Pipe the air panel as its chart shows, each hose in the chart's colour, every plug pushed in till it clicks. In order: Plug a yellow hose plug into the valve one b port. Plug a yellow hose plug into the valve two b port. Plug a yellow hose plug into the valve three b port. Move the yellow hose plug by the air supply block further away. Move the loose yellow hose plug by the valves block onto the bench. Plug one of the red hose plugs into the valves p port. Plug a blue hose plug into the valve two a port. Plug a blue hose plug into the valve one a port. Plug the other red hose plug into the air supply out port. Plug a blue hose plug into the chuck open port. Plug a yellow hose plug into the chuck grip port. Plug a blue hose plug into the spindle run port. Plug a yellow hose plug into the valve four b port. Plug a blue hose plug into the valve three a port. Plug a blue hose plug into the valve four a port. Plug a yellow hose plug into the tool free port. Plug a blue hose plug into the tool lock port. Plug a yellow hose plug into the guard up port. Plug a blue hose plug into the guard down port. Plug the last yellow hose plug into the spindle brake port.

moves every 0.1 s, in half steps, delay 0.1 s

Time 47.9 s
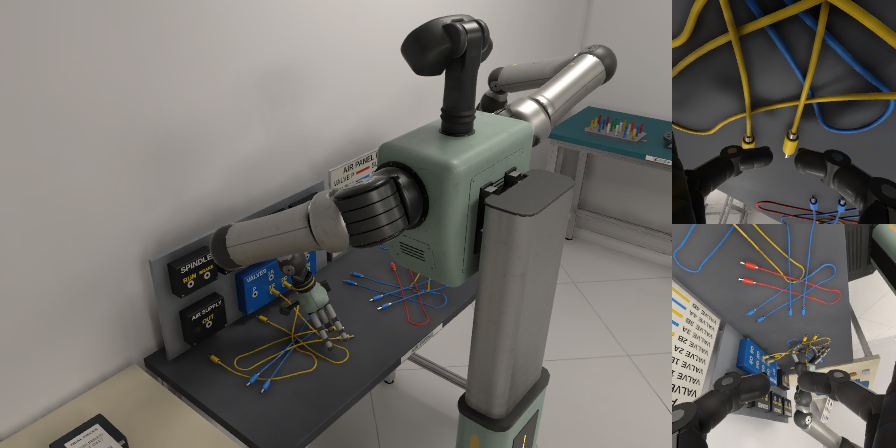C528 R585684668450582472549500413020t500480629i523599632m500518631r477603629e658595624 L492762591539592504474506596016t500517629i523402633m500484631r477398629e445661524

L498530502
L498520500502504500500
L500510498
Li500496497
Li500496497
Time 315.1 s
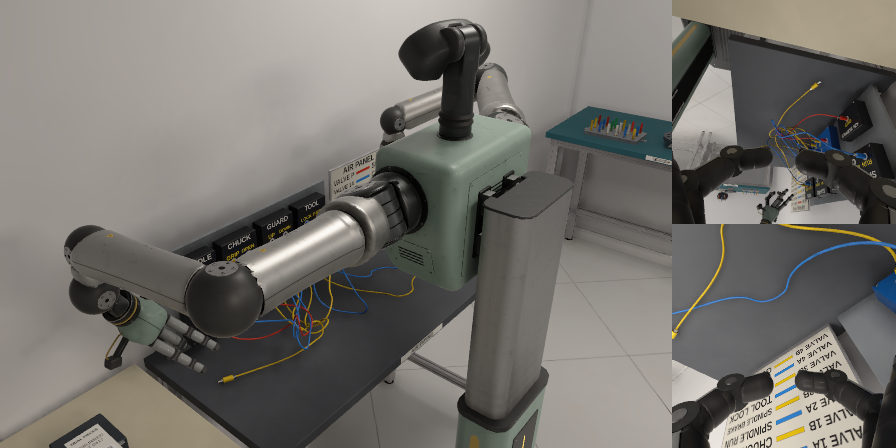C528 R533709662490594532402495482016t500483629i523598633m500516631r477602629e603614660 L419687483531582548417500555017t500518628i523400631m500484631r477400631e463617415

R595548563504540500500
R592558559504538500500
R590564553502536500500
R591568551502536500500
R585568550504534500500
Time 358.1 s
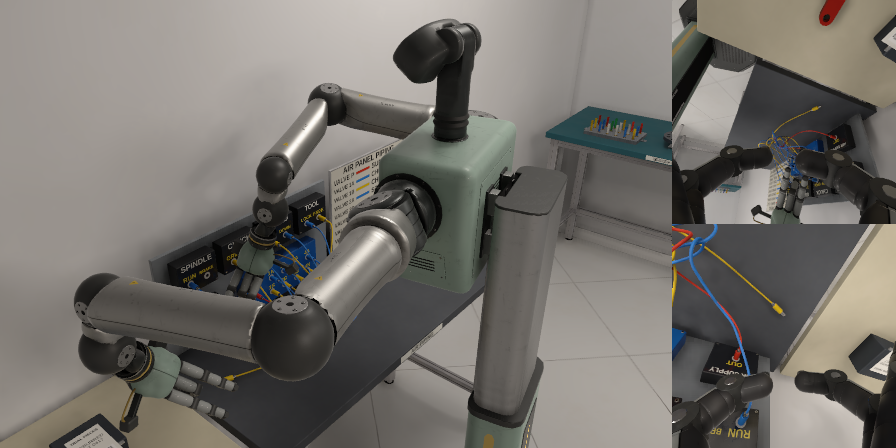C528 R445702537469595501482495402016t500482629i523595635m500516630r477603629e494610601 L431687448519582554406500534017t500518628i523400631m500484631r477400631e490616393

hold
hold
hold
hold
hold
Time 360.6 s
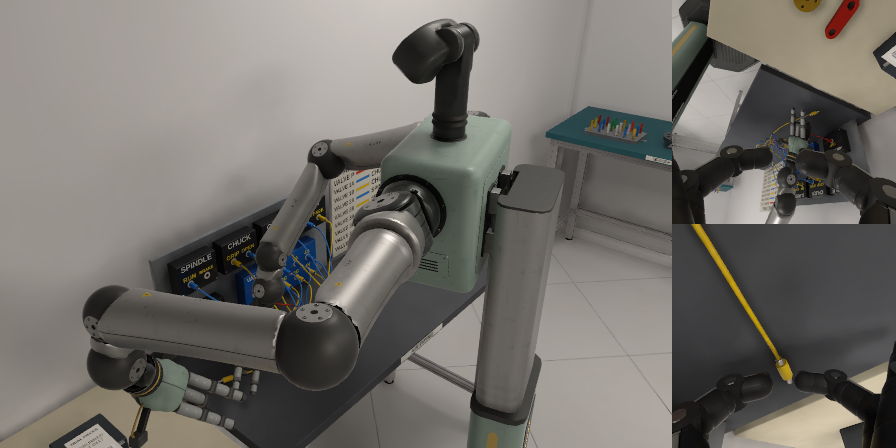C528 R435762547464592485524494403016t500482629i523595635m500516630r477603629e494646605 L433687443517582555405500530017t500518628i523400631m500484631r477400631e495616390

hold
hold
hold
R497514494
R491530487502500500500e503536472
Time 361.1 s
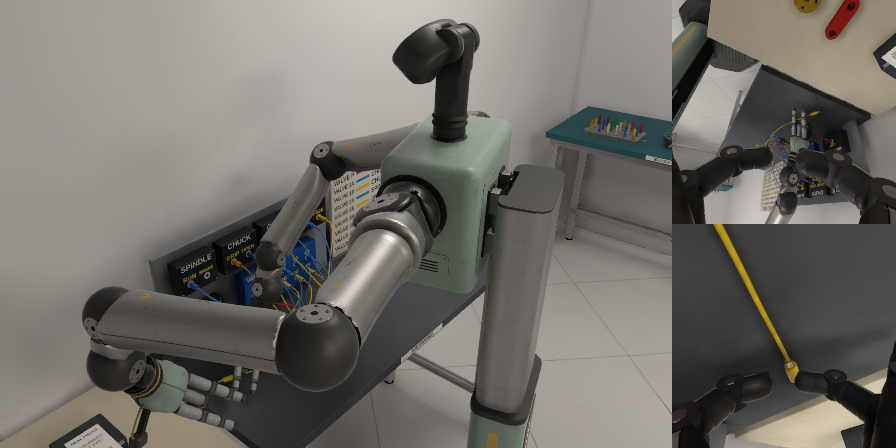C528 R434763548464592484525493403016t500482629i523595635m500516630r477603629e495647607 L433687443517582555405500530017t500518628i523400631m500484631r477400631e495616390

R493534487e507548473
R496528496
R500516500
Ri500504496
R504504498502500502500i500504496
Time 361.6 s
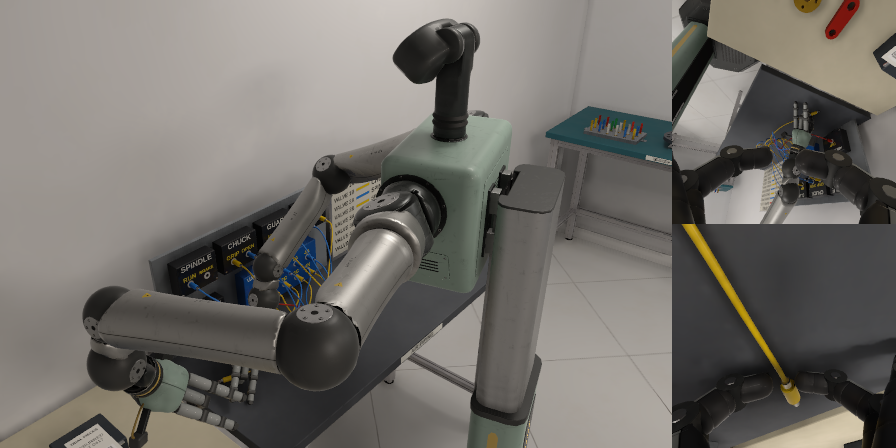C528 R432769546464592484525493403016t500482629i523598633m500516630r477603629e497655603 L433687443517582555405499530017t500518628i523400631m500484631r477400631e495616390

Ri500505496
Ri500505495
Rt500501500i500505495m500499500
Rt500504500i500503497m500495500
Rt500504501
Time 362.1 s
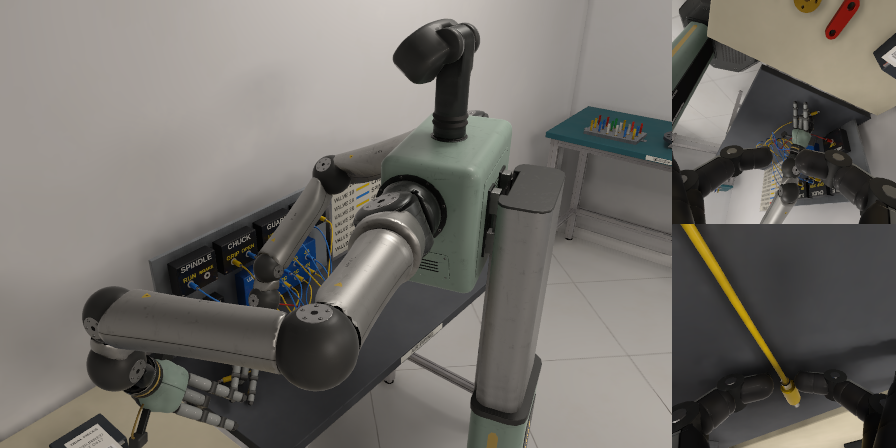C528 R432770546464592485525494403015t500483628i523600631m500515630r477603629e497655602 L433687443517582555405500530017t500518628i523400631m500484631r477400631e495616390

Rt500504501m500495500
Rt500503501i500502498m500495500
Rt500503501m500495500
Rt500503500m500495500
Rt500504500m500501500
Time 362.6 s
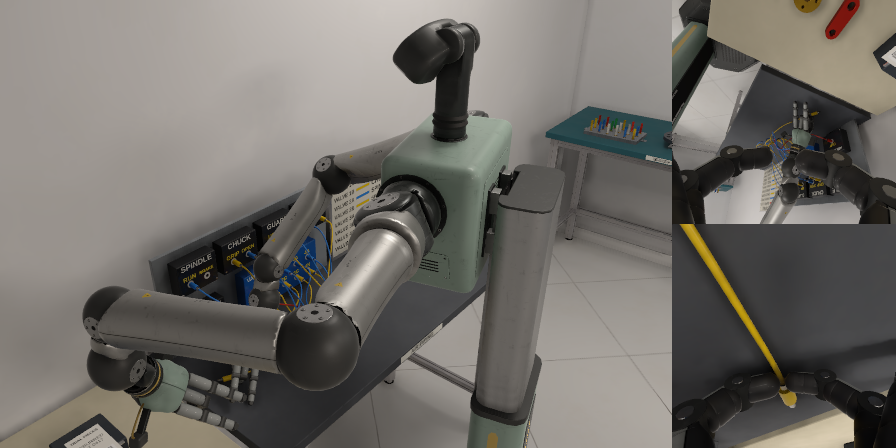C528 R432770546464592485525494403003t500488629i523600631m500508631r477603629e497655602 L433687443517582555405500530017t500518628i523400631m500484631r477400631e495616390

Rt500500499m500497499
Rt500502499i500501499m500494497r500498502
Ri500499501m500493496r500497503
Rt500503498i500498502m500493496r500496504
Rt500504498i500497502m500492496r500496504
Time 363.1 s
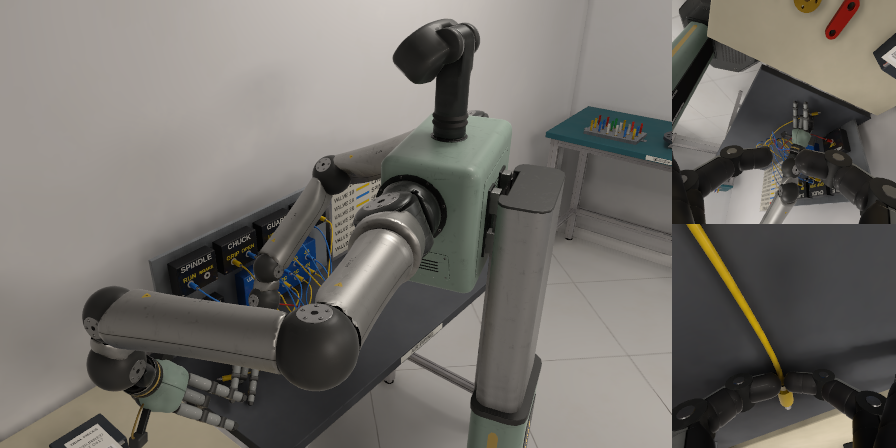C528 R432770546464592485525494403002t500488628i523600632m500508631r477600632e497655602 L433687443517582555405500530017t500518628i523400631m500484631r477400631e495616390

Ri500496503m500491495r500496503
Rt500505498i500495504r500497502
R504500500t500506497i500494505m500490494r500496503
R506494499m500489494r500494504
R511484495t500507496i500494505m500488493r500494504
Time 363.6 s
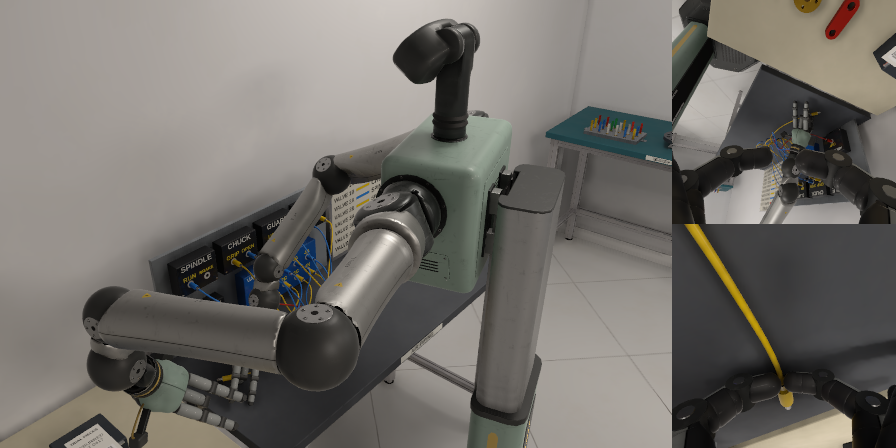C528 R432770546464592484525494404001t500489629i523599633m500507631r477594636e497655602 L433687443517582555405500530017t500518628i523400631m500484631r477400631e495616390

R520470486502504500500
R529458477502510498500t500508495i500496503m500486491r500494503
R538452470502518498500t500505497i500496503m500490494r500493504
R543448463502522498500i500496503m500491495r500493504
R542442465502526496500t500506497m500490494r500493504e488484481
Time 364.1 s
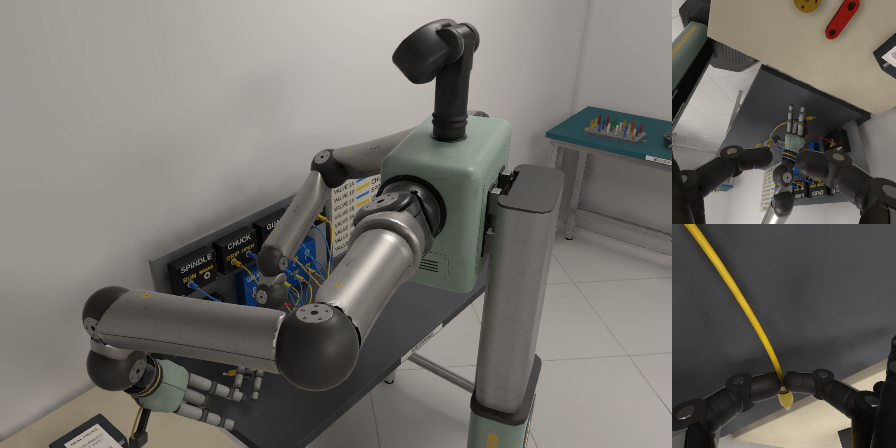C528 R439760540463592489516495401001t500488629i523592638m500507631r477585642e496651604 L433687443517582555405500530017t500518628i523400631m500484631r477400631e495616390

R535436474503530494500t500507496m500488493e486480478
R526430485501530494500t500508496m500487492e488478482
R521424492501530494500t500509495m500485491e489476487
R516422500500530496500t500510494m500484489e490474485
R514420504500532496500i500499500e488466484
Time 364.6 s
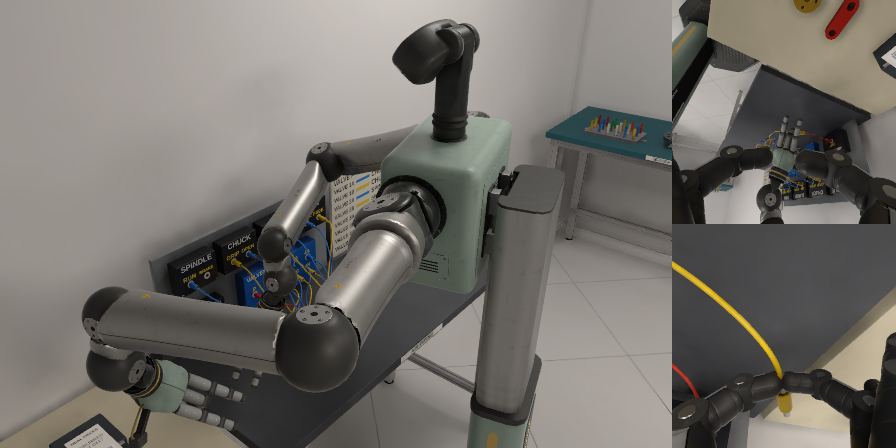C528 R447742535466594499489495401000t500489629i523589640m500506631r477579645e493646601 L433687443517582555405500530017t500518628i523400631m500484631r477400631e495617390

R511422507500532496500t500508495m500487491e482444478
R509422513500532496500t500506497i500501499m500490494r500501499e482422482
R503424523500534496500t500503498i500499500m500494497r500505497e486412484
R501428530498534496500i500500499r500509495e491410491
R498434536498532496500t500504498i500502499m500494496r500510495e498416496
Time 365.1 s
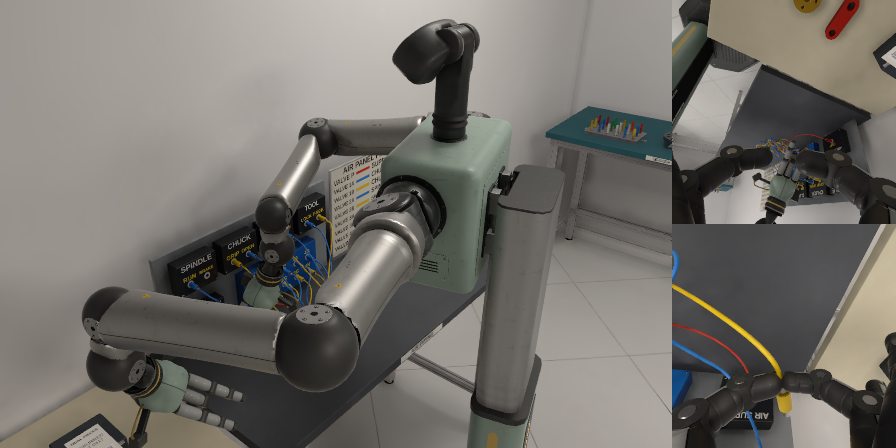C528 R448721539470595508459495409000t500489629i523588640m500506631r477582643e490629598 L433687443517582555405500530017t500518628i523400631m500484631r477400631e495617390

R495440540500530498500m500493496e503420494
R496454534500524498500t500505497i500500501m500492495r500501499e505430493
R499470522500516498500i500497502r500498501e505450493
R501482510i500498501r500496502e503474494
Rr500494503e500494496
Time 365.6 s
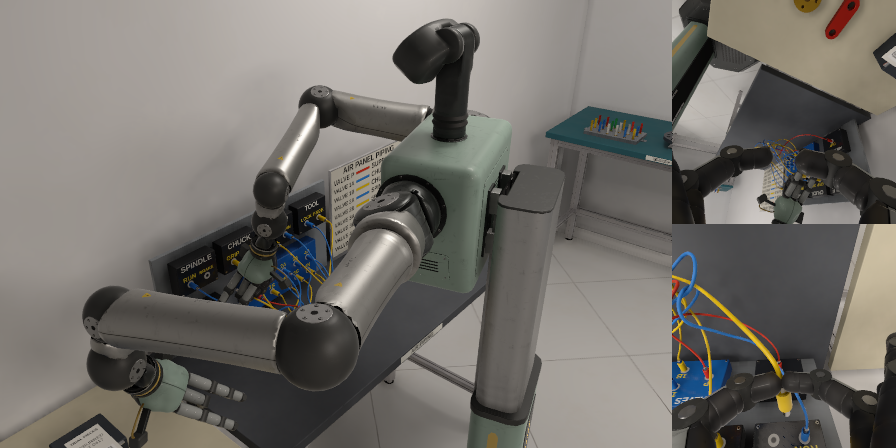C528 R447709547474595514440495420000t500489629i523588641m500506631r477588640e491609598 L433687443517582555405500530017t500518628i523400631m500484631r477400631e495616390

R502498500i500498501r500494503
Ri500496502r500494503
Ri500495503r500495503
R502498502
R495500511500502500500i500496502r500497501
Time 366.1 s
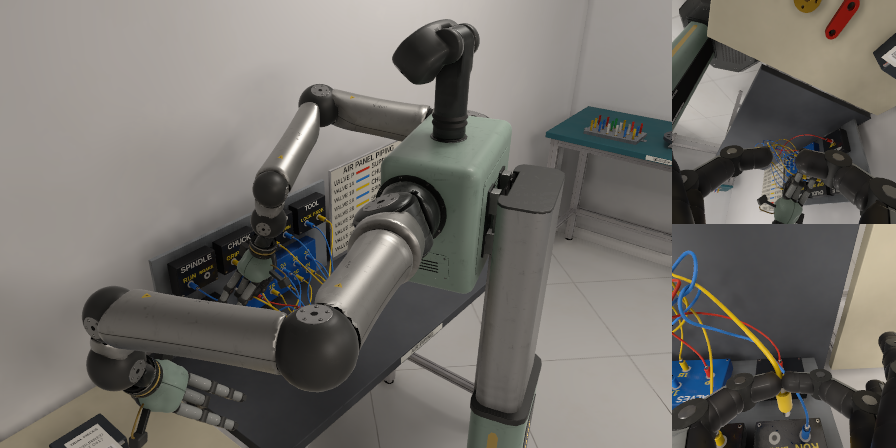C528 R447709547474595514440496420000t500489629i523584643m500506631r477580644e491609598 L433687443517582555405500530017t500518628i523400631m500484631r477400631e495617390

R485502522500504500500
R474504535500506500500
R465506544500508500500
R460506550500508500500i500498500
R460508550500508500500e501506508
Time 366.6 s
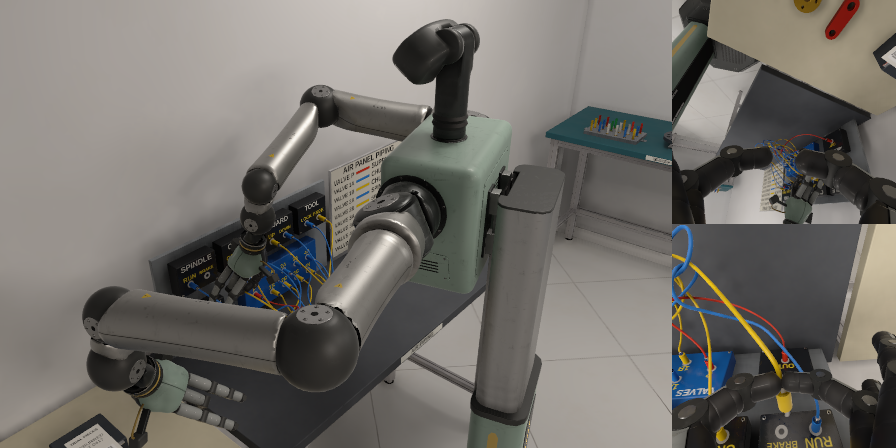C528 R440710555475596516436496423000t500489629i523580644m500506631r477577645e491610601 L433687443517582555405500530017t500518628i523400631m500484631r477400631e495617390

R458510547500506500500i500498501e500504502
R458510545500506500500e498512500
R463512540e498514500
R468512536e498514500
R477508525
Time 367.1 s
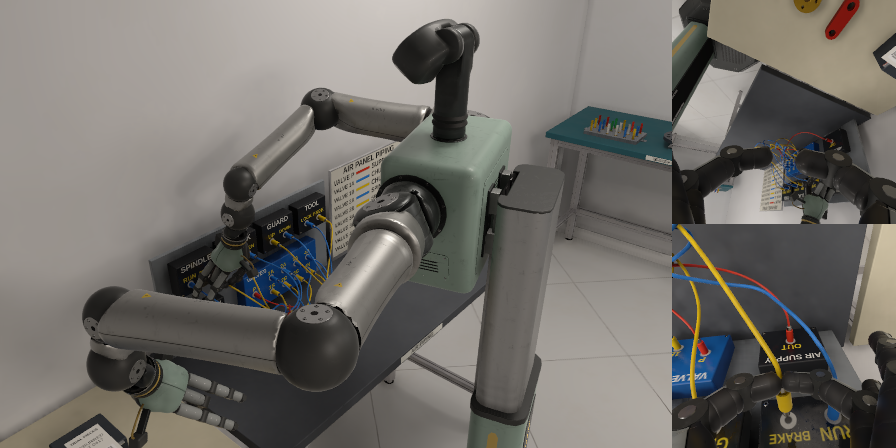C528 R428714567477596517433497426000t500489629i523578645m500506631r477577645e492612603 L433687443517582555405500530017t500518628i523400631m500484631r477400631e495616390

R488506517
R495502507
hold
hold
R504498500
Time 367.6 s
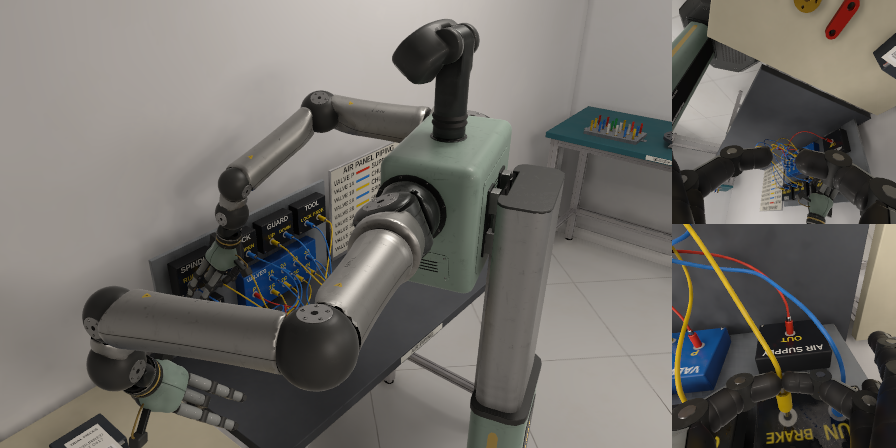C528 R425715570476596517433496426000t500489629i523578645m500506631r477577645e491614603 L433687443517582555405500530017t500518628i523400631m500484631r477400631e495616390

hold
R500498504498502498500
R498498504496502498500
R496498504
R495498507
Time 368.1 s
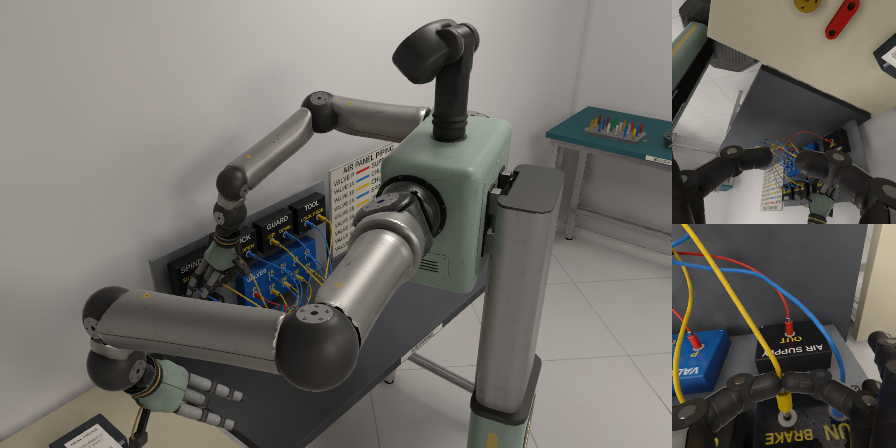C528 R424715570478596516432496427000t500489629i523578645m500506631r477577645e491614603 L433687443517582555405500530017t500518628i523400631m500484631r477400631e495617390

R497498508
R499498506
R499498506
R497498506
hold
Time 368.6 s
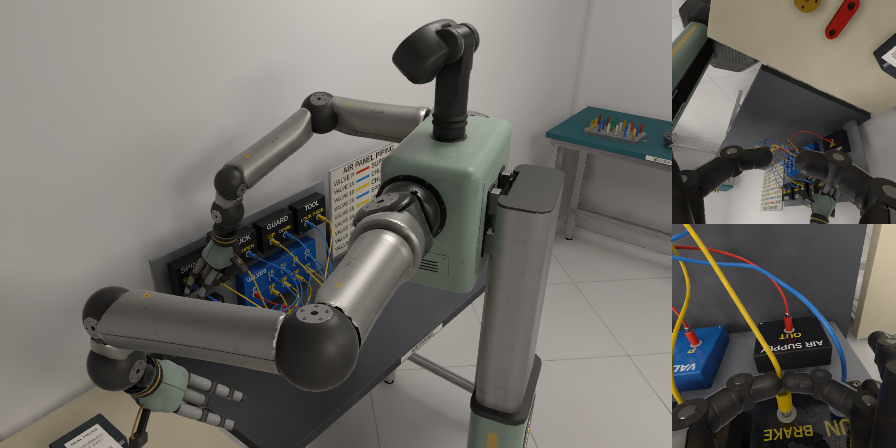C528 R423715572478596516432496427000t500489629i523578645m500506631r477577645e491615603 L433687443517582555405500530017t500518628i523400631m500484631r477400631e495617390

Rt500506497
R502498504m500490494
Rt500507496m500489493
Rt500509495m500487491
R497498506500502498500t500510494m500485490
R495496511m500484489
R490496517500500500500
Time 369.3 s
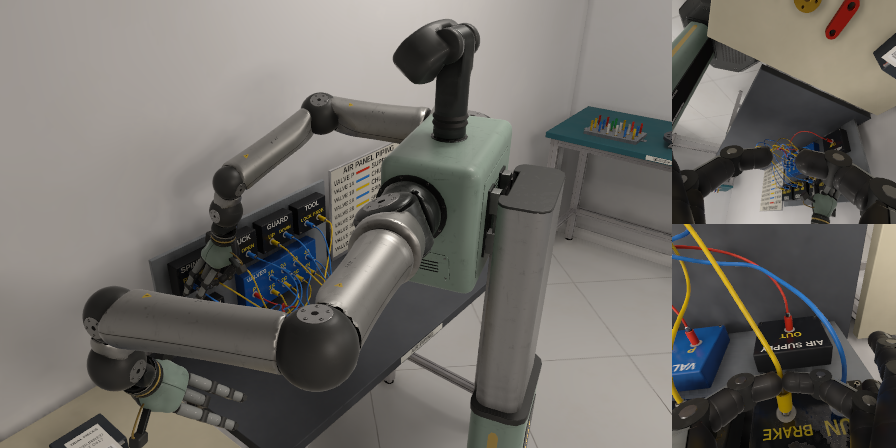C528 R422715572479596516432497427000t500490629i523578645m500506631r477577645e491615602 L433687443517582555405500530017t500518628i523400631m500484631r477400631e495617390

R485494524
R483494526
R480494530
R483494526
hold
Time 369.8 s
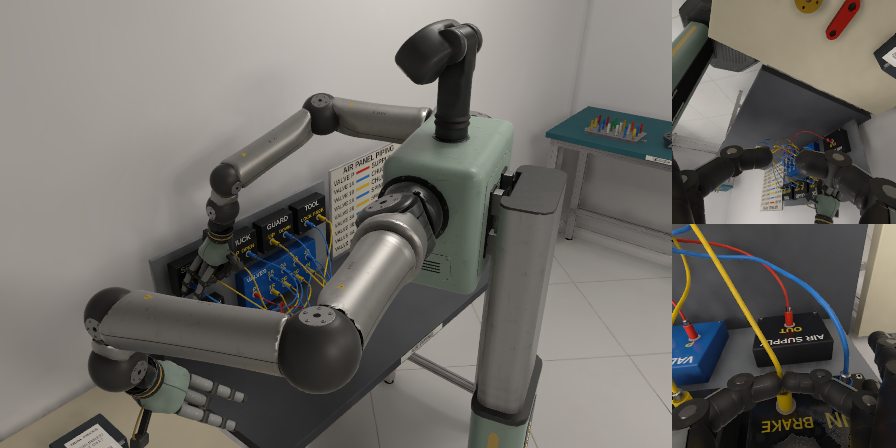C528 R420715574479597515432497426000t500490629i523578645m500506631r477577645e491616602 L434687442517582555405499530017t500518628i523400631m500484631r477400631e495617390

R490494517
R497496512
R502498504
R506500497
R506500497
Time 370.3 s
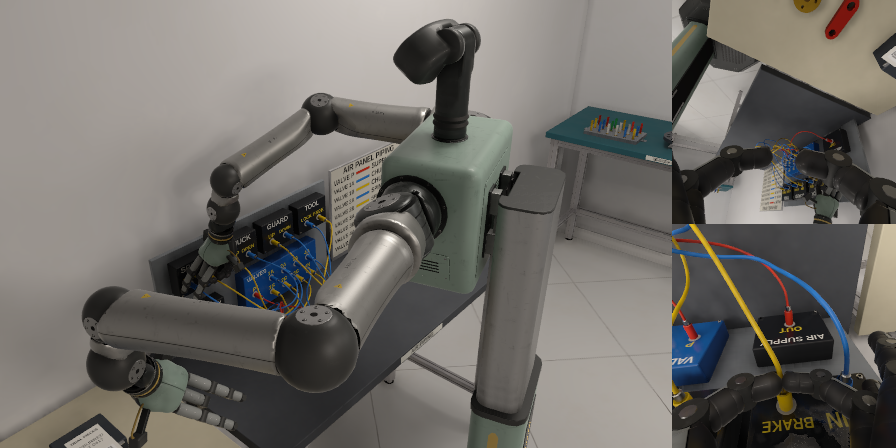C528 R421715574478596516432497427000t500490629i523578645m500506631r477577645e491615603 L433687443517582555405500530017t500518628i523400631m500484631r477400631e494617390

hold
Rt500507496m500489493
Rt500504498m500493496r500501500
Ri500502499m500494496r500503499
Rt500500498i500508496m500499497r500508496
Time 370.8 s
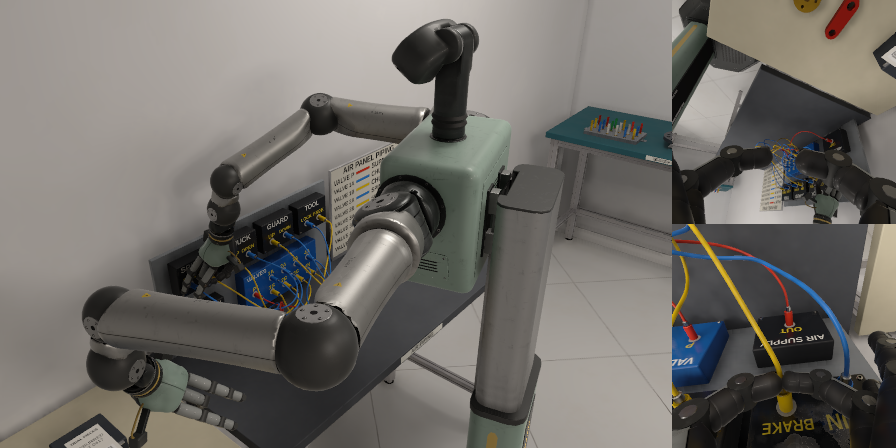C528 R421715574478596516432497427000t500489629i523578645m500506631r477578645e491615603 L433687443517582555405500530017t500518628i523400631m500484631r477400631e495616390

Rt500495499i500517490m500507499r500514492
Rt500491500i500518489m500512499r500514492
Rt500490500i500516489m500512500r500513491
Rt500493500i500510492r500512491
Rt500497500
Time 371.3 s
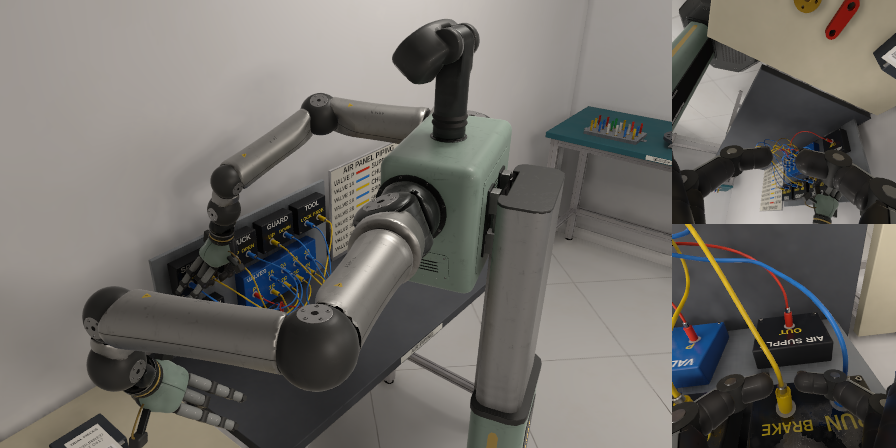C528 R421715573478596516432497427020t500480629i523600632m500518630r477598633e491615603 L433687443517582555405500530017t500518628i523400631m500484631r477400631e495616390

hold
R504498500
R511488495
R518474488
R531456477
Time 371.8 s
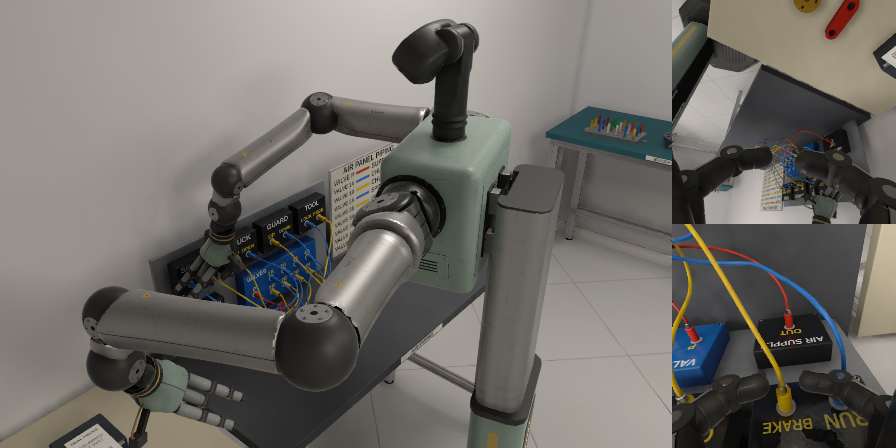C528 R422713572478596516432497427023t500479629i523603629m500519630r477603629e491614603 L433687443517582555405500530017t500518628i523400631m500484631r477400631e495617390

R544444467500498500500e506460501
R557448458500492500500e508456501
R566454453500490502500e510450499
R570462452502488502500e511448493
R572470452502486500500e509458491
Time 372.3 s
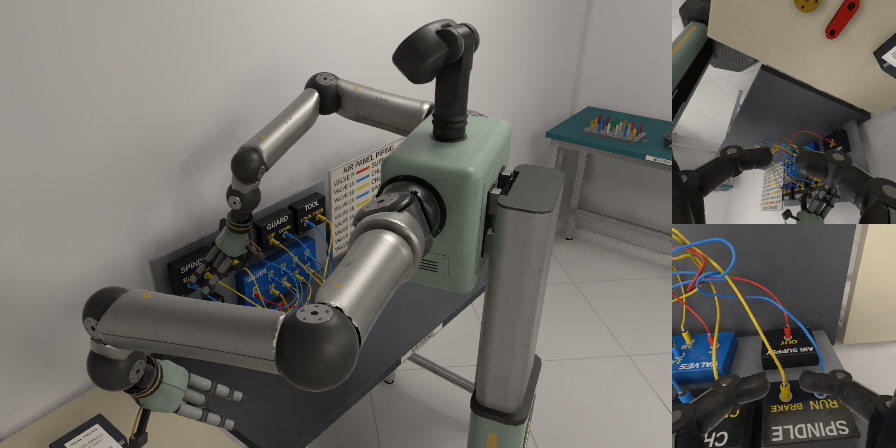C528 R435701562476596515436496423023t500479629i523603629m500519630r477603629e494604605 L433687443517582555405500530017t500518628i523400631m500484631r477400631e495617390

R574474450500484500500
R574472450500484502500
R574470450500484502500e508460481
R572474452500486502500e510450467
R563476457502488502500e508460469
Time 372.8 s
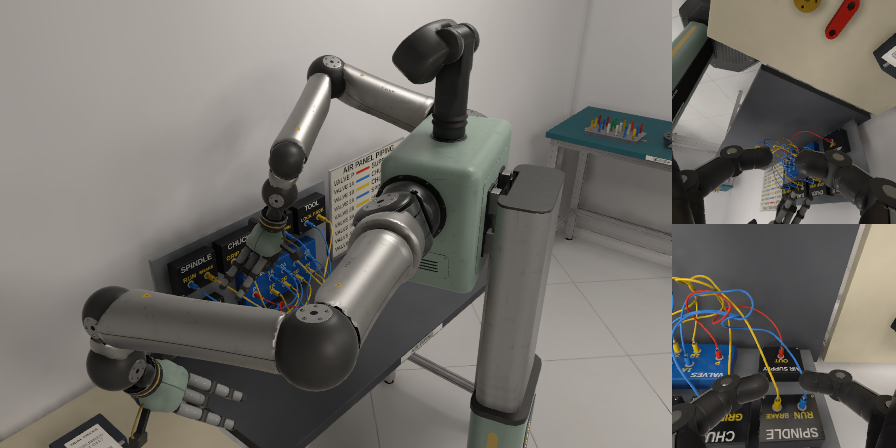C528 R456693546472595511449495414023t500479629i523603629m500519630r477603629e497590601 L433687443517582555405500530017t500518628i523400631m500484631r477400631e495617390

R555480464502490500500
R539486476500492500500
R524492487
R513494495498498500500
hold
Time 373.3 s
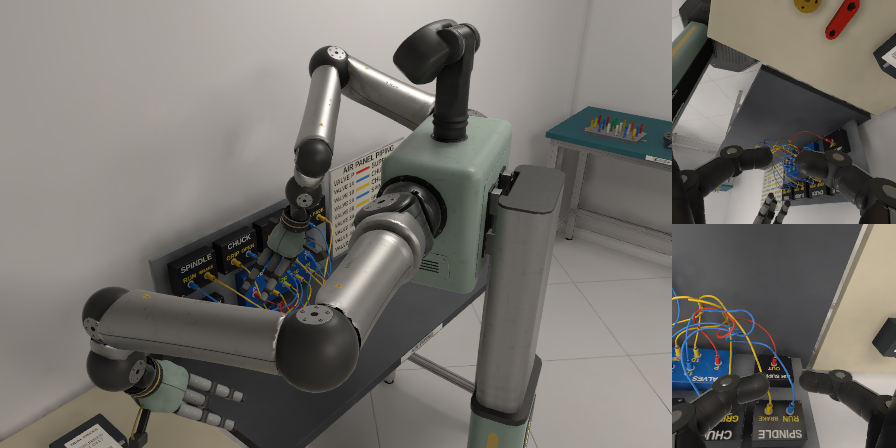C528 R465690540470595510455495411023t500479629i523603629m500519630r477603629e498587597 L433687443517582555405500530017t500518628i523400631m500484631r477400631e495617390

R504498500
hold
hold
hold
hold
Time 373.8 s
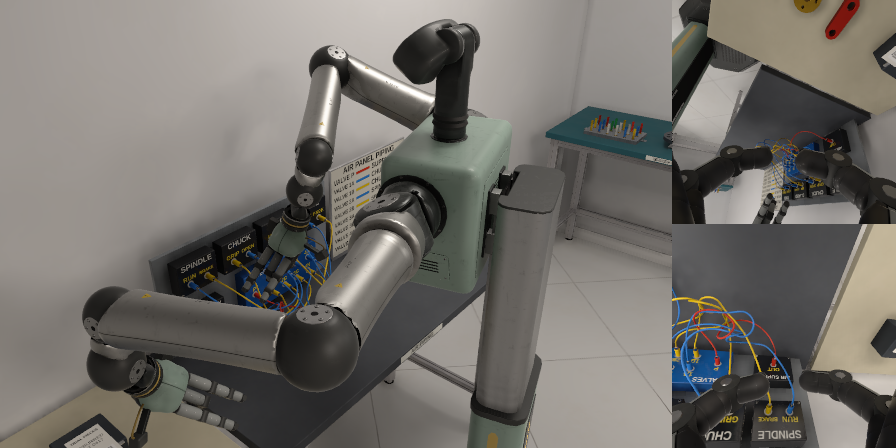C528 R465690540470595509455495411023t500479629i523603629m500519630r477603629e498587598 L433687443517582555405500530017t500518628i523400631m500484631r477400631e495617390

hold
hold
hold
hold
hold
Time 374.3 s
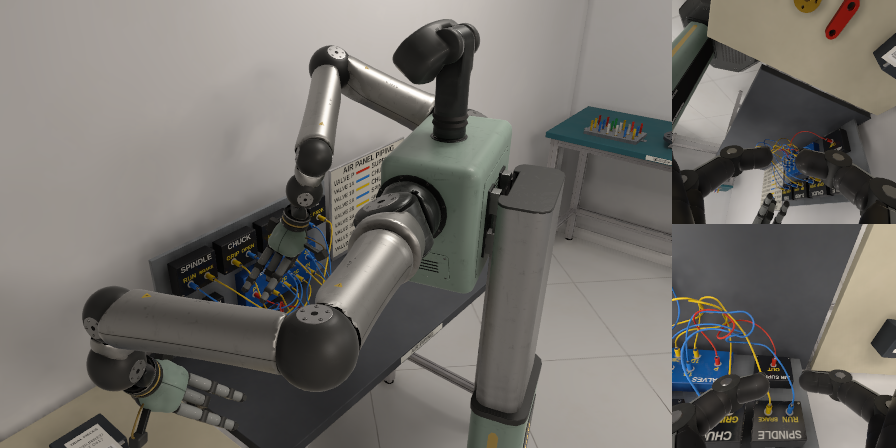C528 R465690540470595509455495411023t500479629i523603629m500519630r477603629e498587598 L433687443517582555405500530017t500518628i523400631m500484631r477400631e495617390

done
